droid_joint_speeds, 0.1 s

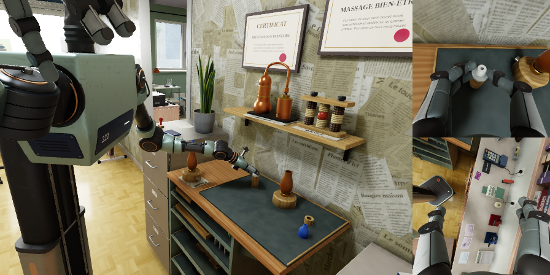R joints 66 108 126 -47 109 -108, 248 -365 1497, 42 10 -90, 78 -54 30, 126, tips 0 -75 146, 12 74 147, -12 74 147. L joints 0 30 86 4 -36 133, 592 490 953, 76 28 -58, 44 -88 15, 19, tips 0 17 144, 12 -16 145, -12 -23 147. Torso joints 861. Base. Camera 396 -608 1497, -5 95 -32, 100 6 4

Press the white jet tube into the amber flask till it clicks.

[0.00, 0.00, 0.00, 0.00, 0.00, 0.00, 0.00, 0.000, 0.000, 0.000, 0.000, 0.000, 0.000, 0.000, 0.000, 0.000, 0.00, 0.00, 0.00, 0.00, 0.00, 0.00, 0.96, 0.000, 0.000, 0.000, 0.000, 0.000, 0.000, 0.000, 0.009, -0.007, 0.000, 0.000, 0.000, 0.00]
